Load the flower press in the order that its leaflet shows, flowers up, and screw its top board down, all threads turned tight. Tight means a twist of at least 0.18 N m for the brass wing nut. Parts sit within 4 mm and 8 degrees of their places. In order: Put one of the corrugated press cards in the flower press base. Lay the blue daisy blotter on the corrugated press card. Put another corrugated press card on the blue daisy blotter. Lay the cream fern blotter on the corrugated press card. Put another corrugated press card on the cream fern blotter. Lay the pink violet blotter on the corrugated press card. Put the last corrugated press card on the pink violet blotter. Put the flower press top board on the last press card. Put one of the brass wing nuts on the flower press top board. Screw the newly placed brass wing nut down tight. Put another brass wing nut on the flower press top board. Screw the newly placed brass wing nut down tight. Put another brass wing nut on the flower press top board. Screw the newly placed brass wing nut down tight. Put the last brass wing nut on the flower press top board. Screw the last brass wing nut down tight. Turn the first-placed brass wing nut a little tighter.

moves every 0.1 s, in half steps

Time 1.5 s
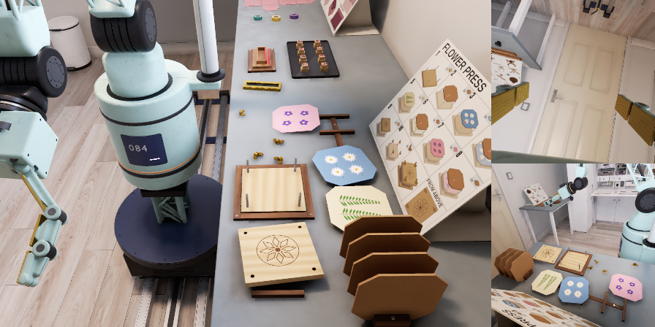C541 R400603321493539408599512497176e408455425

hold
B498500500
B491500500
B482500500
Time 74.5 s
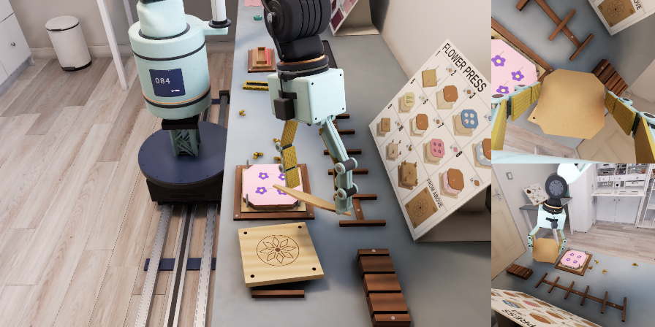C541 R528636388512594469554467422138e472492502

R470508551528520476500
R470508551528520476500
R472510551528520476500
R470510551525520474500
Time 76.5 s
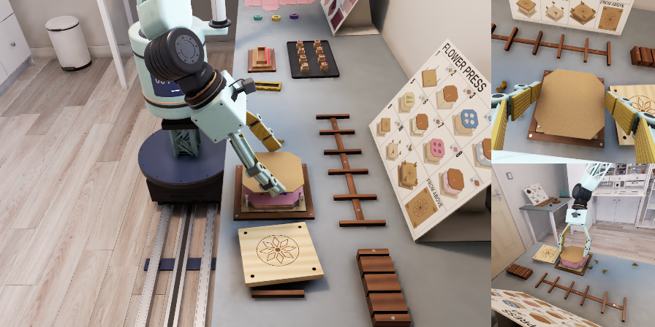C541 R509647420556583499499500400138e444487496

R498530500
R500530500
R500530500500500500500
R500524500
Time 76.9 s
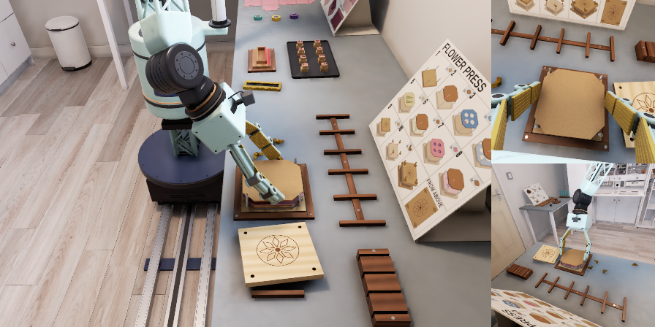C541 R509653420557582500499500400138e444491493

R500514500
R500504500
R500502500500500500513
hold
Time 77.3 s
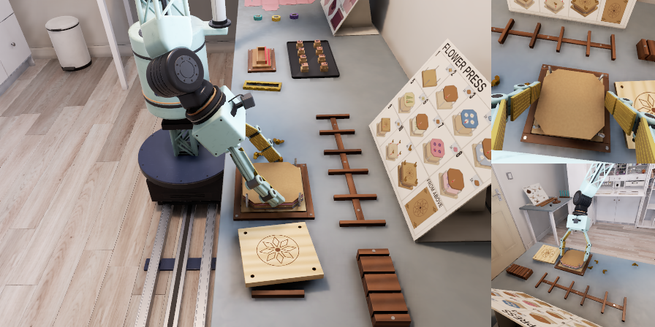C541 R509654420557582500499500400145e444492492

hold
hold
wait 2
R498488480498498500500
R497476456496496501510
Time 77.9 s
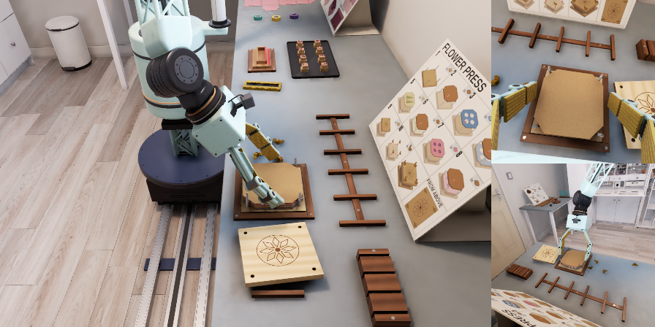C541 R509653418557582499500499400152e444492491

R494470432494494501500
R494472418492494502500
R491478404490494502500
R491482396490494502500
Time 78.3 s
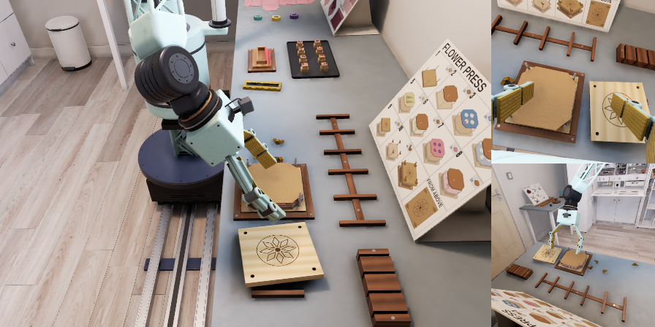C541 R507647401555583499505495400162e442497487

R491490394490494500500
R493494395488494500500
R496500411488496500500
R500506431490498500500
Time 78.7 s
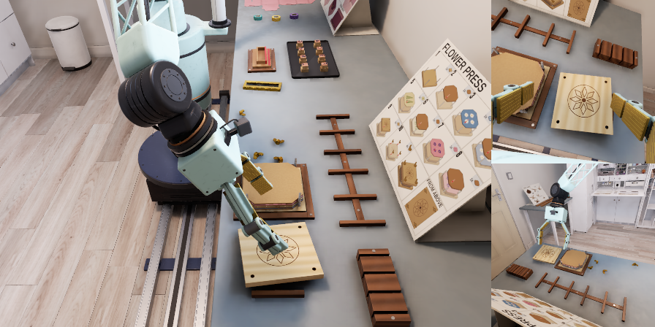C541 R506646380553584498512490401162e441510478

R501506455491500498500
R501504475
R500500490
R501502496496502499500
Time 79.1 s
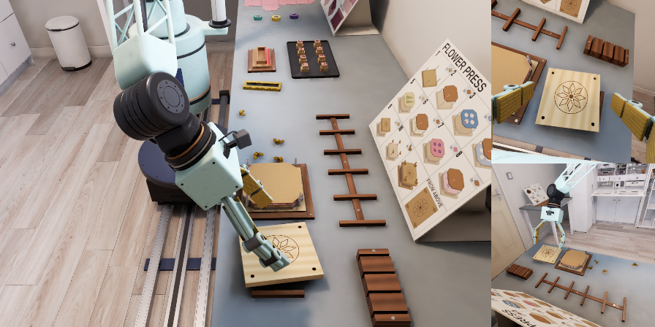C541 R506647373554584496512487402162e441514476

hold
R500500502
R500502500
R506518499
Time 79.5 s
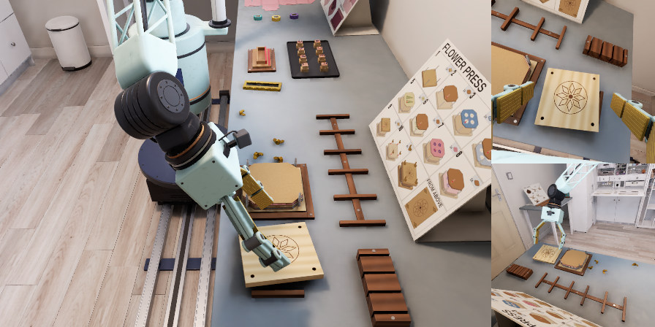C541 R506647373554584495512486402162e441514476

R512536500
R514546499
R514540499
R512532500
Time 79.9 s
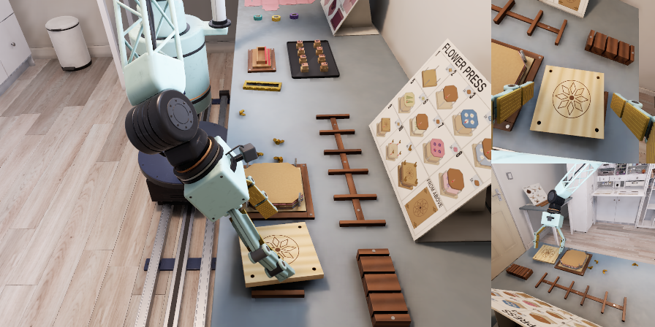C541 R508655373554584495512486402162e443519473

R510526500
R504516499
R502506500
R500502500498500502500
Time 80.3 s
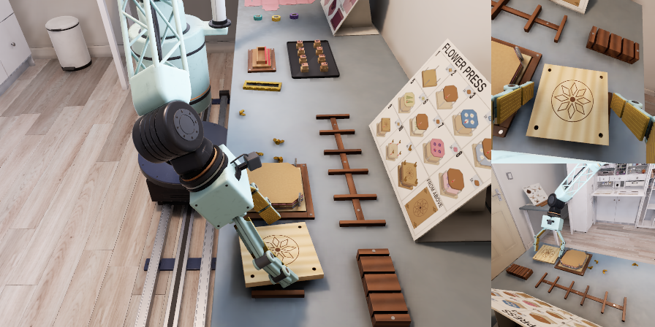C541 R510659372554584495512486402162e444521472

hold
R500500500500500500500
R500498500500500500479
hold
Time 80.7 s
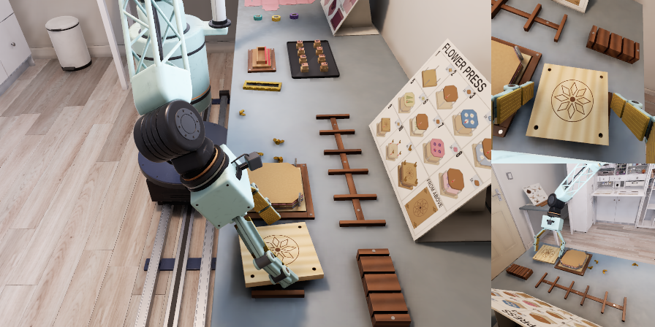C541 R510659372554584494512486402162e444521473

R500500500
hold
hold
hold
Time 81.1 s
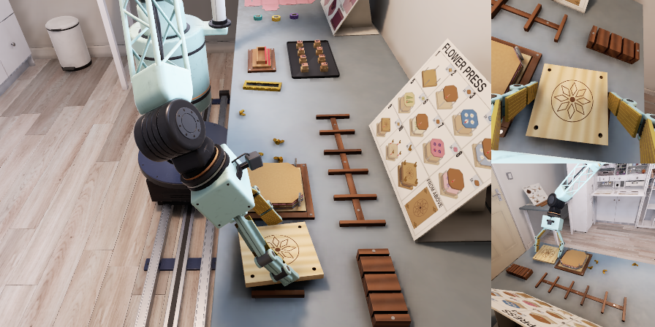C541 R510659373553584494512486402149e444521473

hold
hold
R499476506502502500500
R501452514504504499500
R500428529504504499500
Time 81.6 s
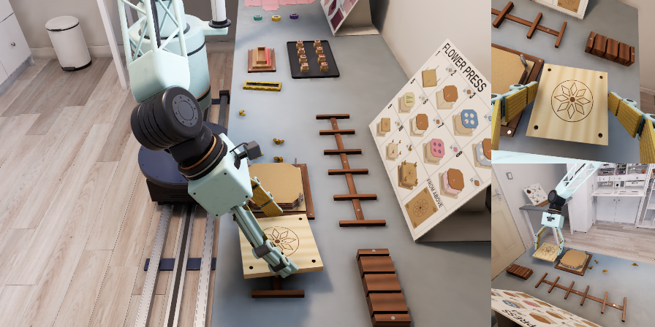C541 R510652375554584494509487401149e444517475

R501426545506504501500
R499430566508504500500
R500444582510504500500
R501468596510504500500
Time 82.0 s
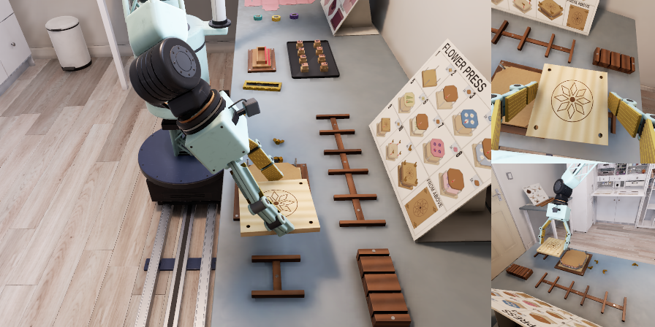C541 R510640387554584494505490401149e443500485

R501488604512504500500
R499508604512504500500
R500520600513502502500
R501524587511500502500
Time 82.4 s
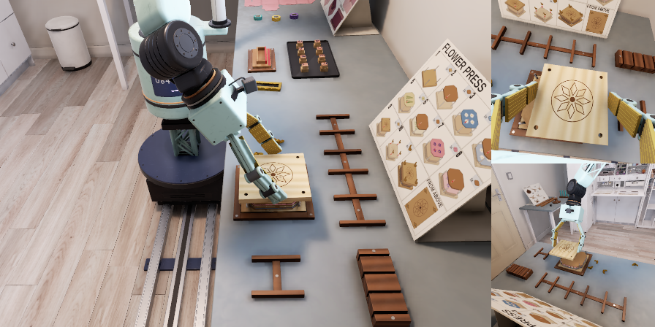C541 R509641411555584496500496400149e443488495

R501524567509500502500
R501518543
R500512522506500501500
R498506511
